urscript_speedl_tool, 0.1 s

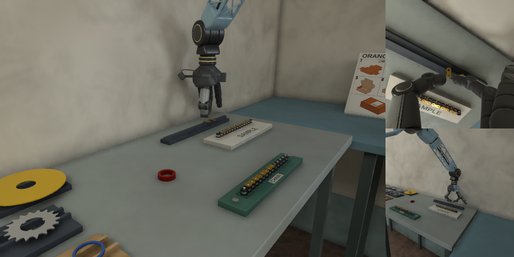R 49 253 970, 0 100 0, 21 0 98, 13, tips 0 -19 158, 30 123 159, 0 17 160, -30 125 157. Camera 1159, 0 30 95, 100 0 0

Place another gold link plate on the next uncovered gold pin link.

speedl(in_tool([0.009, -0.004, 0.055, 0.00, 0.00, -0.26]), a=5)
rq_move(233)
set_thumb([0.000, 0.000, 0.000])
set_index([0.000, 0.000, 0.000])
set_middle([0.000, 0.000, 0.000])
set_ring([0.000, 0.000, 0.000])
